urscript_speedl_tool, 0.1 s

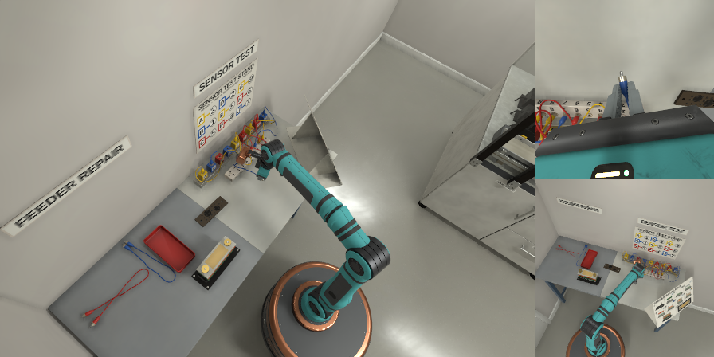R 152 1249 762, -11 99 4, -30 0 -95, 13. Camera 1339, 13 85 51, 99 -15 0

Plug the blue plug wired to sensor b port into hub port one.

speedl(in_tool([-0.156, 0.013, -0.008, 0.14, -0.98, 0.28]), a=5)
rq_move(254)
